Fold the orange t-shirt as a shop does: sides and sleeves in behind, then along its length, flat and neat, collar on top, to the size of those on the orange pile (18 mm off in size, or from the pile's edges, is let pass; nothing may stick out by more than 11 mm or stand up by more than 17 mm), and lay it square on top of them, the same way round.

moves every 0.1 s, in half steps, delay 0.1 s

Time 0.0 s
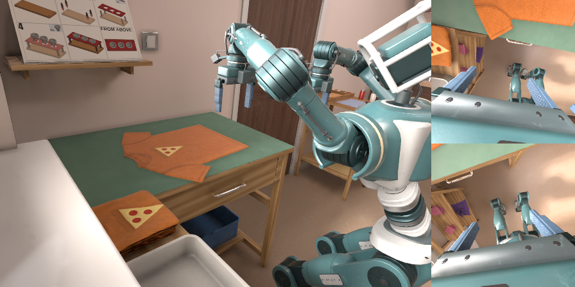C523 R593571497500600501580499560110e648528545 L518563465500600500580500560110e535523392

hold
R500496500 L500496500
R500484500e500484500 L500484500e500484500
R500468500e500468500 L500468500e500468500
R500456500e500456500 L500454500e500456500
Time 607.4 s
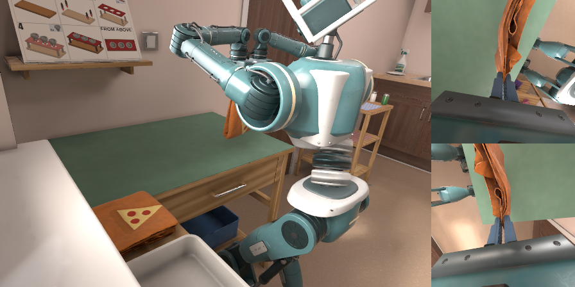C523 R549565562500600499426500567007e619529578 L524566535501600500574499433005e478515475

R501498516500480500500 L520498500502480502500
R499498514500484500500 L516498501502484502500e511486504
R500500510502488502500 L512498503500488500500e509488504
R501500506502492502500 L508498502500490498500
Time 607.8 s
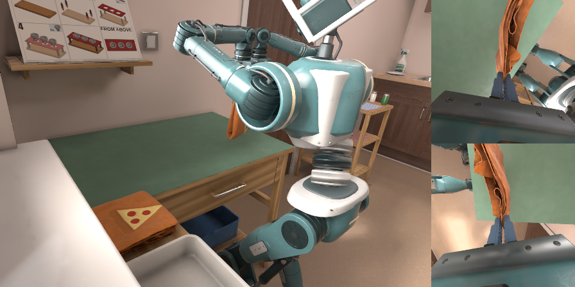C523 R549565565500600499417500556007e619530578 L528565535500600500583500444005e481513477

R499500504500494500500 L504500501
hold
hold
hold
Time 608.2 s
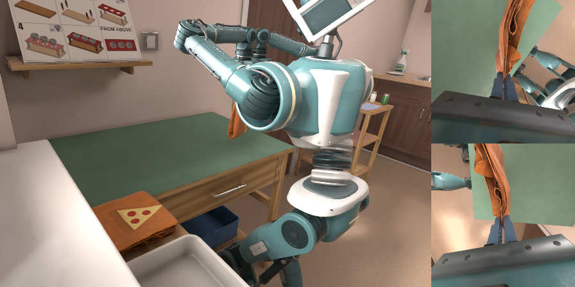C523 R549565566500600500415500553007e620530578 L529565535500600500584500446005e481512477

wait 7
B493504500
B480511500
B470516500
B470516500
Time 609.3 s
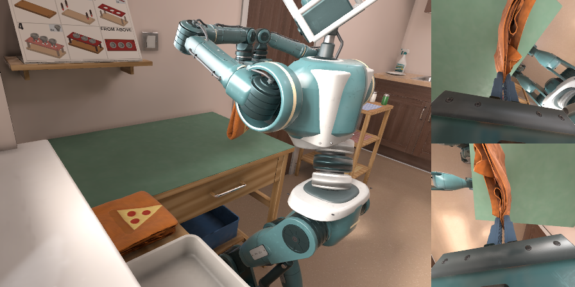C523 R549565563500600499415500553007e620530574 L529566532501600500584499446005e482512473

R500498498 B480511500
B493504502
B501500507
B502499515
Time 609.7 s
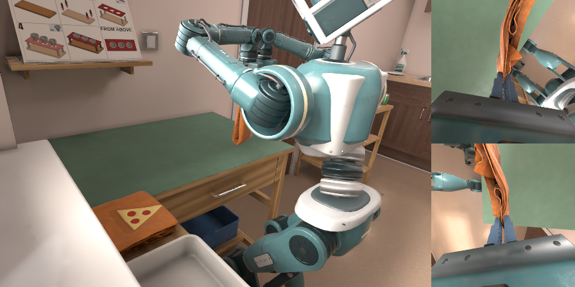C523 R551565552500600500415500553007e622530564 L532565521500600501584500446005e484512463

B501500524
B500500532
B500500539
L500500500 B500500546
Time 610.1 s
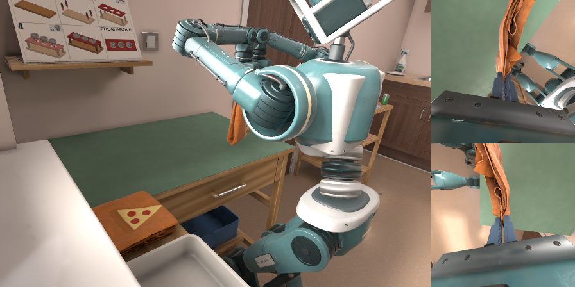C523 R544565550500600500412500548007e614530567 L526565518500600501588500452005e483512457

B500500553
B500500559
B500500565
B500500570
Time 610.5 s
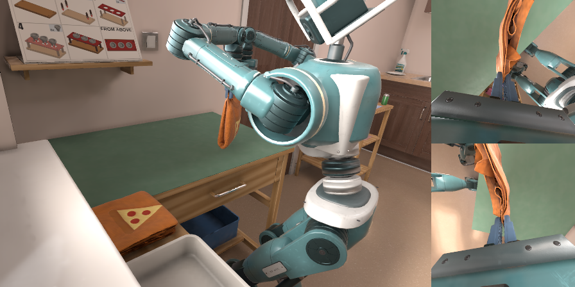C523 R528565542500600500406500534007e595530569 L515565508500600501594500466005e481512441

B500500574
B500500578
B500500581
B500500584
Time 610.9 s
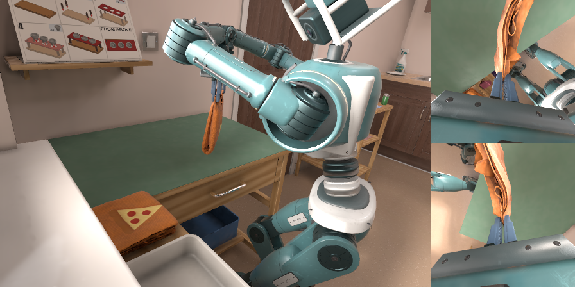C523 R508565527500600500401500513007e567530568 L503565491500600501599500487005e484512418

B500500585
B500500586
B500500585
B500500584
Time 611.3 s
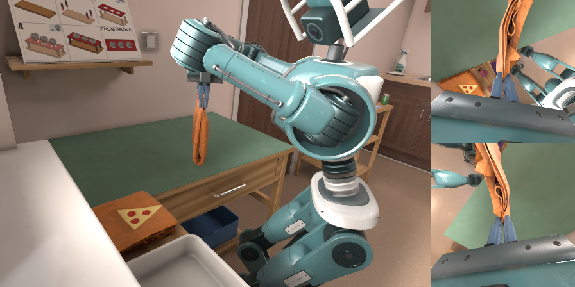C523 R489565505500600500401500488007e536530559 L493565468500600501599500512005e493512393

B500500582
B500500580
L500500500498500500500 B500500577
B500500572
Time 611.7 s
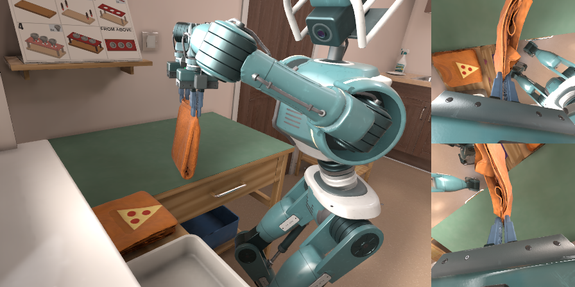C523 R477565479500600500407500464007e509530543 L490565445500600501593500536005e508512372

B500500568
B500500563
B500500557
B500500550
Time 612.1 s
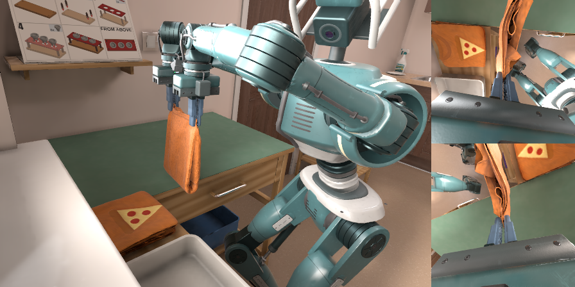C523 R472565456500600500416500446007e491530525 L491565425500600500584500554005e524512358

B500500543
B500500535
B500500528
B500500520
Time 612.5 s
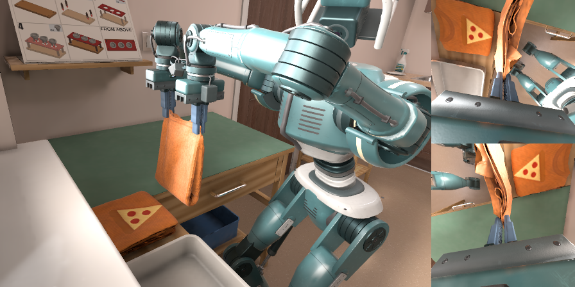C523 R471565440500600500424500435007e480530512 L494565412500600500576500564005e535512350

B500500512
B502501504
B512501500
B525502500
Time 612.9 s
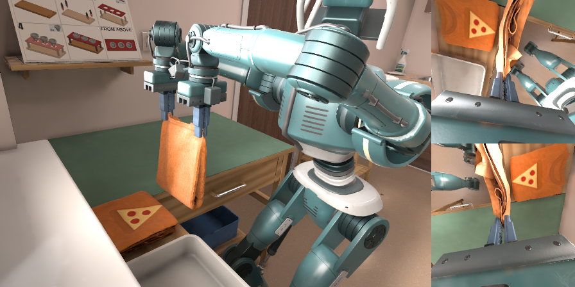C523 R471565436500600500427500432007e478530507 L496565408500600500574500568005e539512348

B533503500
B528503500
B514501500
hold
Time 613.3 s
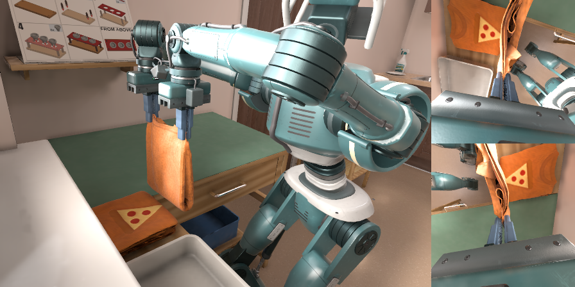C523 R460565430501600500426500432007e468530502 L485566402501600500574499567005e529512342

hold
hold
hold
hold
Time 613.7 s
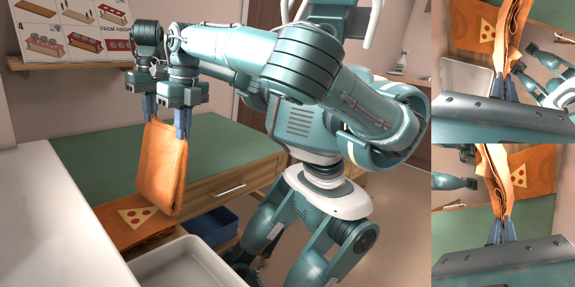C523 R461565430500600500427500432007e467530501 L485565403500600500574500567005e529512342

hold
hold
hold
hold
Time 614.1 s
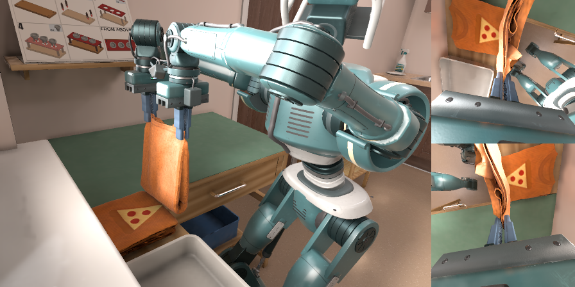C523 R461565430500600500427500432007e467530501 L485565403500600500574500567005e529512342

hold
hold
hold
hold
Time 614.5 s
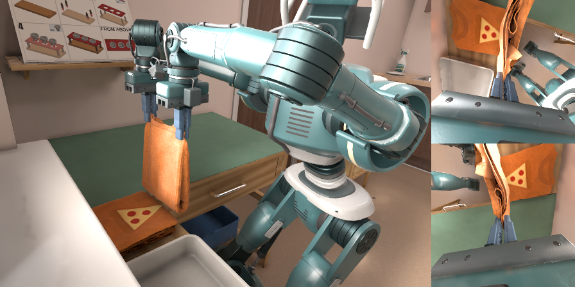C523 R460565430500600500427500432007e467530501 L485565403500600500574500567005e529512342

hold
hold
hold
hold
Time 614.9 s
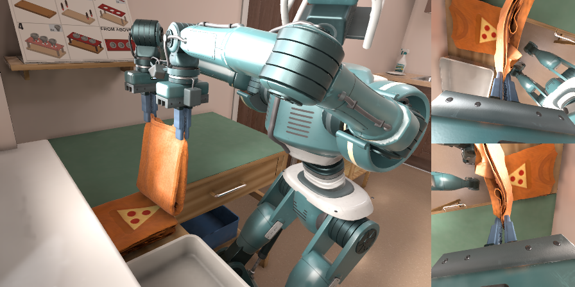C523 R460565430500600500427500432007e467530501 L485565403500600500574500567005e529512342

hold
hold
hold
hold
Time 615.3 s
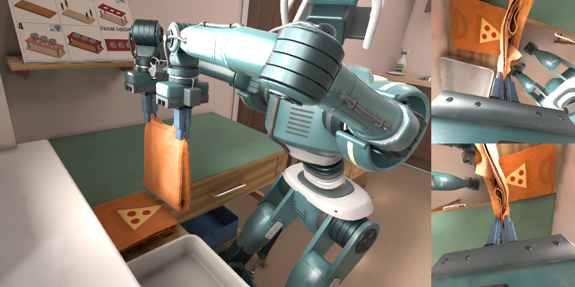C523 R460565430500600500427500432007e467530501 L485565403500600500574500567005e529512342

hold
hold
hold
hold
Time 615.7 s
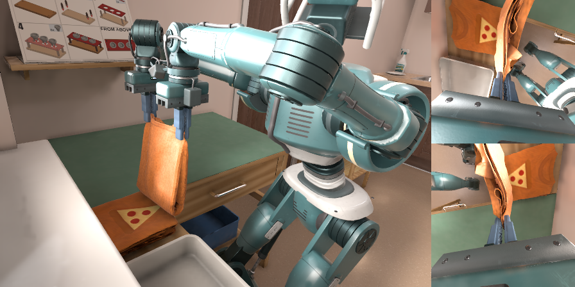C523 R460565430500600500427500432007e467530501 L485565403500600500574500567005e529512342

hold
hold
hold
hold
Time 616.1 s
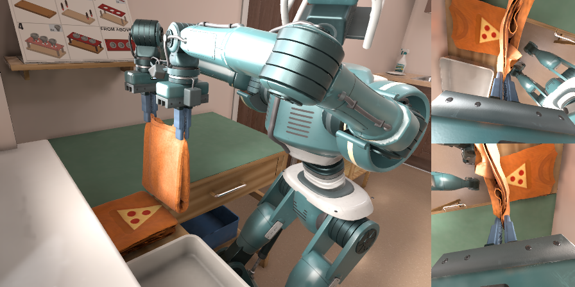C523 R461565430500600500427500432007e467530501 L485565403500600500574500567005e529512342

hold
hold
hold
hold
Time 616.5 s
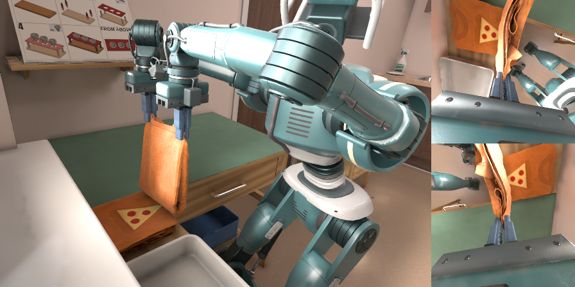C523 R460565430500600500427500432007e467530501 L485565403500600500574500567005e529512342

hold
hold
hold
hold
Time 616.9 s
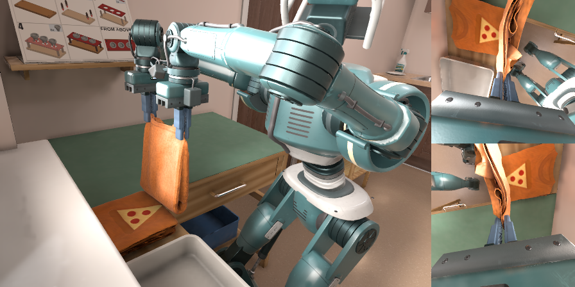C523 R460565430500600500427500432007e467530501 L485565403500600500574500567005e529512342

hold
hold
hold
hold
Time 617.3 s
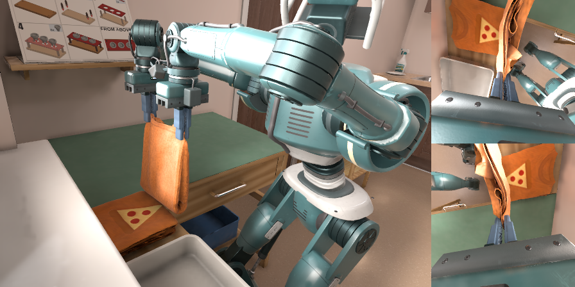C523 R460565430500600500427500432007e467530501 L485565403500600500574500567005e529512342

R500502500 L500502500
R500506500 L500506500
R500510500 L500510500
R498512500 L498512500
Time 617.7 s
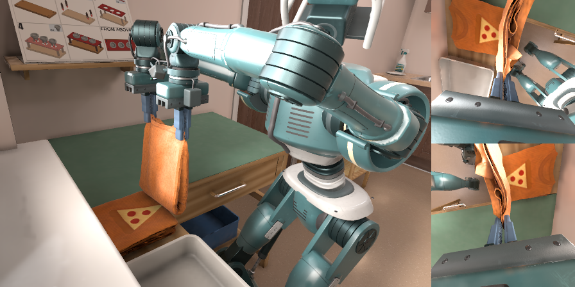C523 R461565430500600500427500432007e467530501 L485566403500600500574500567005e529512342

R498516500 L498516500
R498518500 L498518500500498502500
R496518499500498502500 L498518500
R496516499 L497518497
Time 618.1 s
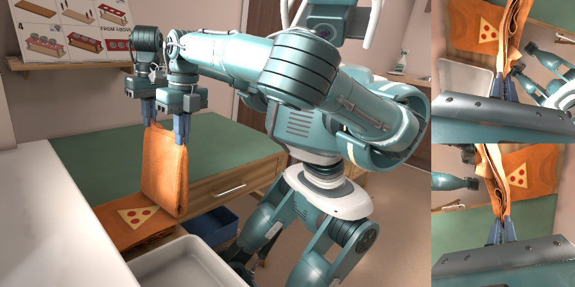C523 R460569430500600500427500432007e467532502 L485569403500600500574500568005e528514342

R497516497 L497518497
R495516497 L497516497498500502500
R495516497 L497514497
R495514497498500502500 L496514499
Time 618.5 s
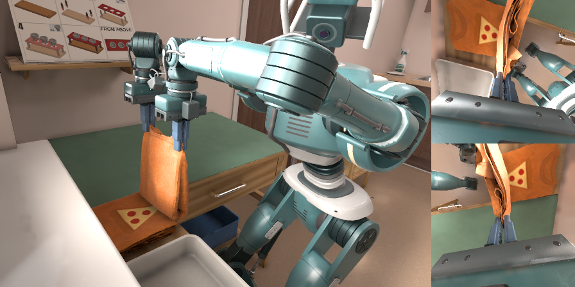C523 R459572429499600499427499432007e467533502 L484573402499600499573501568005e527515341

R495514495 L495514497
R493512494 L493514494500498502500
R491512492500500502500 L491512492
R490512490497500503500 L490512490498500502500
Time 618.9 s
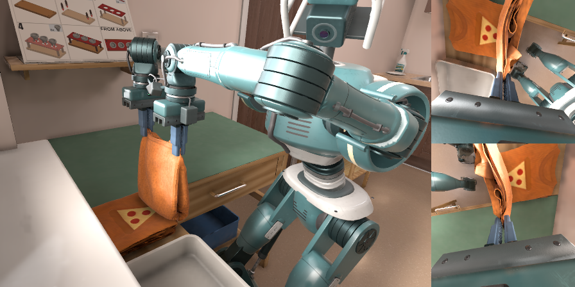C523 R458575428499600498427498432007e467535502 L483576401498600499573502568005e527517341

R488512489 L486510487498500502500
R486510489 L486510487497500503500
R486510487500500502500 L486510487
R486510487497500503500 L486510487498500502500
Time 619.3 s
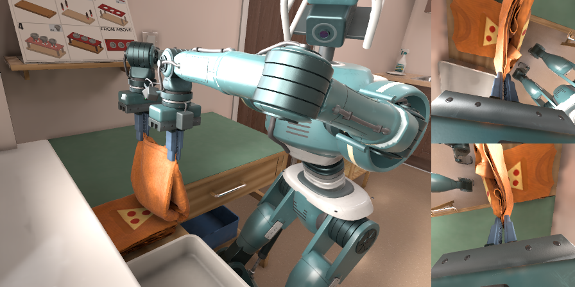C523 R455577426497600497427496432007e466536500 L480578399497600497573504568005e527518341

R486512487 L486512487498500502500
R486512487 L486512489e500500500
R488512487500498502500 L486512489500498502500
R488512489497498503500 L488512489
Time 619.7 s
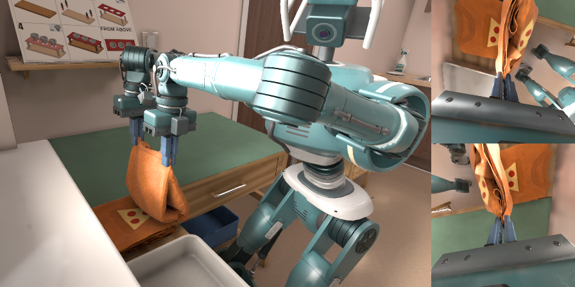C523 R453580423496600496427494432007e466537498 L478581396496600496573506568005e526519340

R486512489 L488512487497500503500
R486512487498500502500 L486512487
R487514485 L484512486
R486514487500500502500 L484514486500500502500
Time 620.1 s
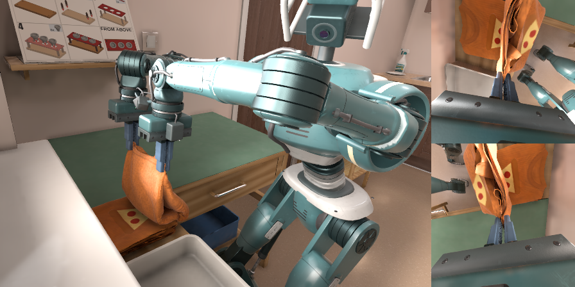C523 R450582421494600494427492432007e465538496 L475583394494600495573508568005e526520340

R484512486497500503500 L486512487498500502500
R486512487 L486512487498500502500
R488512489 L488512489
R490510490500500502500 L490510490500500502500
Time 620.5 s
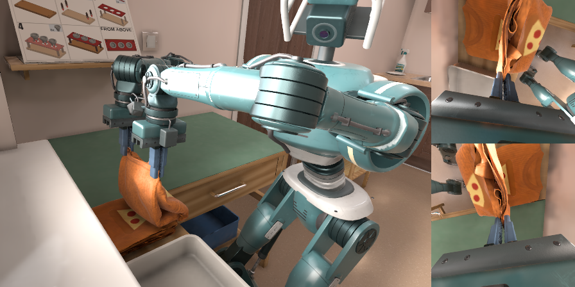C523 R447585418493600493427490432007e465540494 L472586391493600494573509568005e526522340

R491506492 L491506492
R495504495 L493504494
R497504497
hold
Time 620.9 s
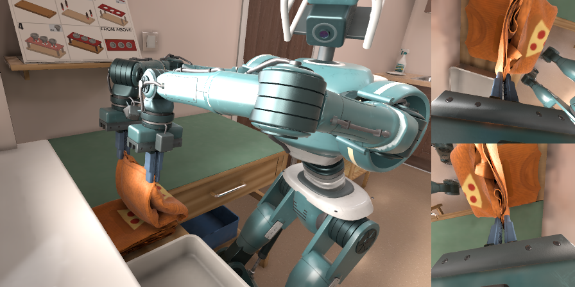C523 R445587416492599493427490432007e464541492 L470588389492599493573510568005e526523339

L500500500
hold
hold
R498500498 L498502498498498502500
R495502495498500500500 L495504495
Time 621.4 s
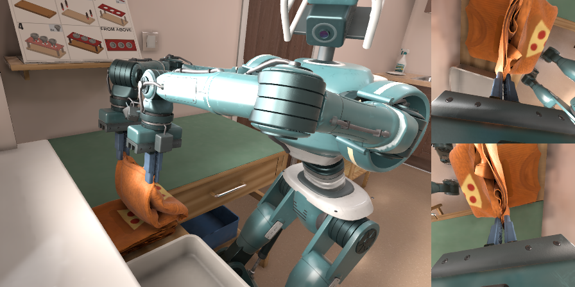C523 R445587416492599493427490432007e464541492 L470588389492599493573510568005e526523339

R491506492498500502500e499494494 L491506492
R488510489 L488510489
R486512487 L486512487498500502500
R484514486498500502500 L485514484
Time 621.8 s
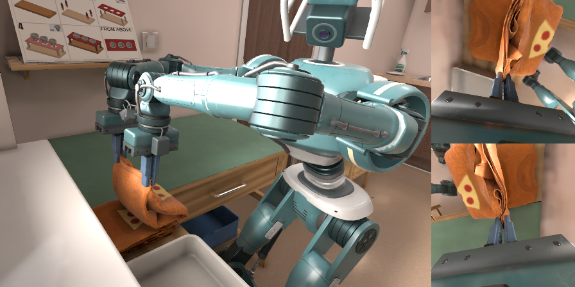C523 R443589414492599492427488432007e464540491 L468590387492599492572511568005e525524339

R485516484 L483516484497500503500
R483516484497500503500 L485516484
R483516484497498503500 L485516484498500502500
R484516486497498503500 L483516484498500502500e497502503
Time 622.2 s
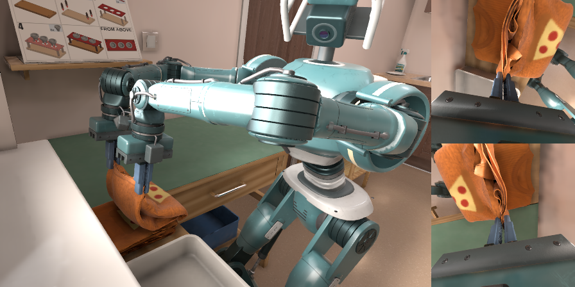C523 R439592411490599491427486433007e464542488 L465593384490599491572514568005e525526339

R484516486 L484516486497500503500
R484516486498500502500 L486516487
R486516487498500502500 L486516487498498502500
R487516485497500503500 L484516486498498502500
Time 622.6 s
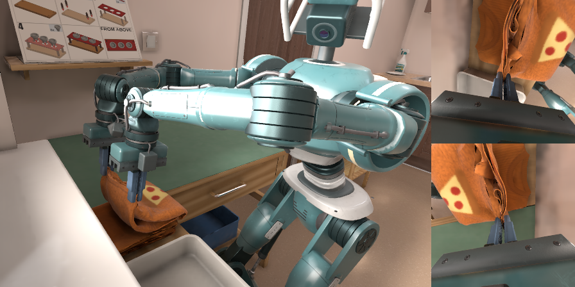C523 R436596408489599489428485432007e464544485 L461596381489599489572516568005e524527340

R486516487 L486516487
R486516487498500502500 L486516487499500504500
R486516487498500502500 L486516487
R486516487 L486518487498500502500
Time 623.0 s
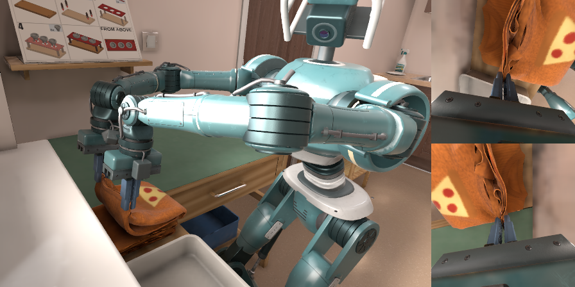C523 R433599405488598488428483433007e464546483 L458600378487598488571518568005e524530340

R488516489497500503500 L488518487498500502500
R488518489 L488516489
R488518489 L488516489498500502500
R488518487500500502500 L488518489497500503500
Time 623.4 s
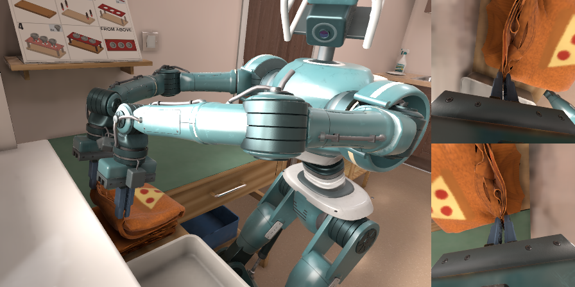C523 R431603403486598486428481433007e464548481 L456603375486598487571519568005e523532340

R490516490 L490516490
R491512492498500502500 L491512492
R495508495498500502500 L493510494
R497506497 L497508497
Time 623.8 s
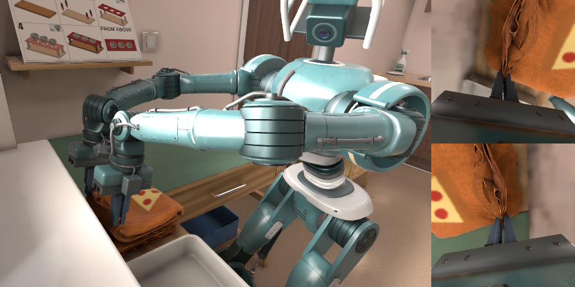C523 R429606401485598486428480433007e464549478 L454607374485598486571521567005e522534341

R498504498 L498504498
hold
hold
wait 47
R498502500 L498502500498500502500
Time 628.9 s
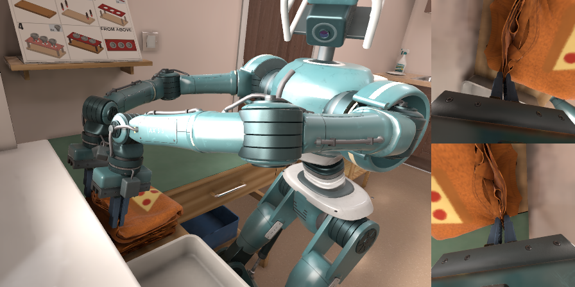C523 R428606400485598485429479433007e464550478 L453607373485598486571521567005e522535341

R495504497500500502500 L497504497
R493508496 L495506497
R491510494498500502500 L491508494500500502500
R489512494497500503500 L489510494
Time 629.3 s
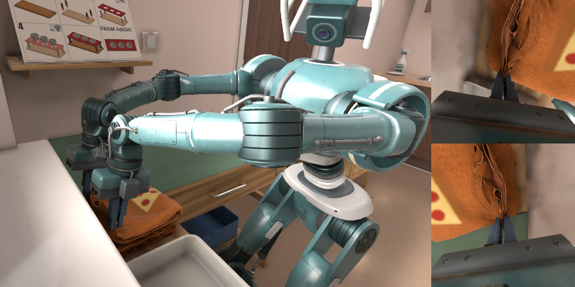C523 R427608400484598485429478433007e464550477 L453608373484598485571522567005e522535341

R489512494 L489512494497500503500
R490514492497500503500 L489514494
R490514492497500503500 L489514494497502503500
R489512494497500503500 L490512492497502503500
